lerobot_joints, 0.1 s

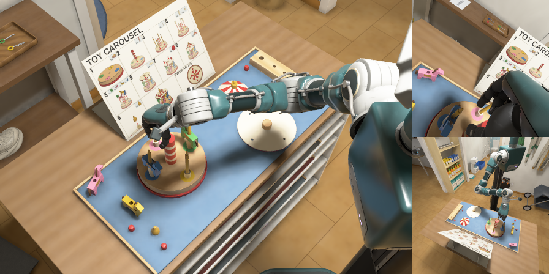R joints 12 38 -14 118 10 -94 66, 506 -284 235, 9 9 -99, 73 -68 1, 17, tips 15 25 124, 15 70 125, 7 43 74, -10 41 66, -21 39 60. Torso joints 891. Base. Camera 392 365 1193, -1 -56 -83, -100 2 1
{"j1.pos": 11.7, "j2.pos": 38.0, "j3.pos": -13.5, "j4.pos": 117.6, "j5.pos": 10.3, "j6.pos": -93.8, "j7.pos": 66.4, "grip.pos": 17, "thumb_x.pos": 15.2, "thumb_y.pos": 24.8, "thumb_z.pos": 124.5, "index_x.pos": 14.8, "index_y.pos": 69.5, "index_z.pos": 125.3, "middle_x.pos": 6.6, "middle_y.pos": 43.3, "middle_z.pos": 73.9, "ring_x.pos": -10.1, "ring_y.pos": 40.5, "ring_z.pos": 66.0, "little_x.pos": -21.1, "little_y.pos": 39.0, "little_z.pos": 59.9, "t1.pos": 890.7, "forward.pos": 0.0, "left.pos": 0.0, "turn_left.pos": 0.0}

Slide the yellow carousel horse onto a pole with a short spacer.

{"j1.pos": 16.2, "j2.pos": 33.0, "j3.pos": -18.4, "j4.pos": 114.8, "j5.pos": 2.8, "j6.pos": -100.8, "j7.pos": 73.4, "grip.pos": 17, "thumb_x.pos": 15.1, "thumb_y.pos": 25.0, "thumb_z.pos": 124.4, "index_x.pos": 14.8, "index_y.pos": 68.2, "index_z.pos": 125.3, "middle_x.pos": 6.5, "middle_y.pos": 43.4, "middle_z.pos": 74.2, "ring_x.pos": -10.1, "ring_y.pos": 40.5, "ring_z.pos": 66.0, "little_x.pos": -20.8, "little_y.pos": 39.0, "little_z.pos": 60.1, "t1.pos": 889.7, "forward.pos": 0.0, "left.pos": -0.1, "turn_left.pos": 0.0}
